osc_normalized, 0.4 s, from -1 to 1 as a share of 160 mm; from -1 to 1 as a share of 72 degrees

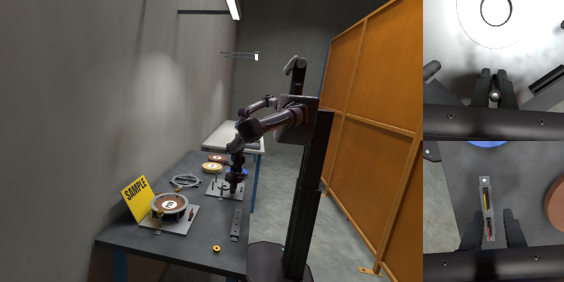R 338 -301 155, 0 0 -100, 100 0 0, 25. L 344 169 27, 5 -5 -100, -71 -71 0, 9. Base. Camera 282 1320 624, 17 -95 -25, -98 -20 7

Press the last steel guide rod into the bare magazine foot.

[-0.003, 0.000, 0.001, 0.000, 0.000, 0.000, 0.54, -0.003, -0.005, 0.018, 0.000, 0.000, 0.000, 1.00, 0.000, 0.000, 0.000]
